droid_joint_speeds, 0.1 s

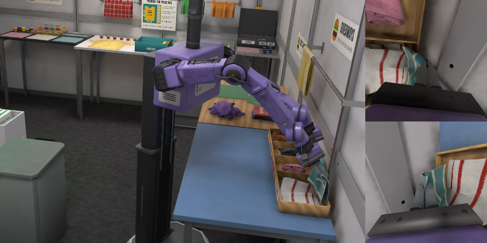R joints 111 -5 19 71 -92 -11 -15, 701 -61 947, 63 18 -76, -68 -35 -64, 6. L joints 61 14 112 74 -119 -103 18, 649 74 958, 49 17 -85, 78 35 52, 4. Torso joints 841. Base. Camera 904 -1599 1709, -45 81 -37, 86 50 6

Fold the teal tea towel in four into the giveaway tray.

[-0.14, 0.12, 0.11, 0.01, -0.72, -0.09, 0.59, 0.96, -0.04, -0.02, -0.05, -0.06, 0.09, 0.02, 0.00, 0.95, 0.000, 0.000, 0.000, 0.00]
